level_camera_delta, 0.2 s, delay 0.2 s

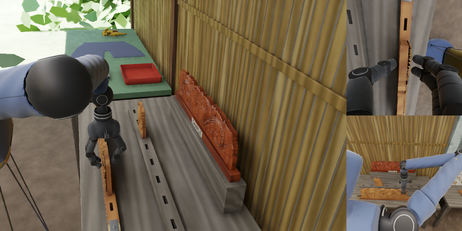R -220 724 957, 0 100 0, -96 0 -27, 34, tips 0 -29 177, 15 28 178, -15 28 178. Base. Camera 898, 2 48 88, 100 -4 0

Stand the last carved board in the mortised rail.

R500441552500500500504t500499500i500502500m500502500 B500500500
